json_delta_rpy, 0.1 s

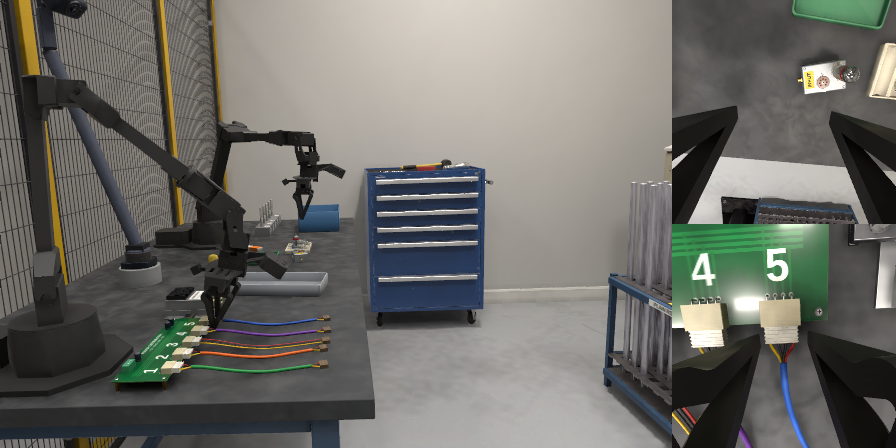R 287 -345 844, -20 0 -98, 0 100 0, 34. L 412 137 965, -6 -2 -100, -3 100 -2, 66. Camera 530 -1205 1161, -2 99 -17, 100 2 -4

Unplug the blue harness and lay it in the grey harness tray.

{"right": {"position": {"x": 0.1, "y": -0.1, "z": -0.7}, "grip": 0.52}}
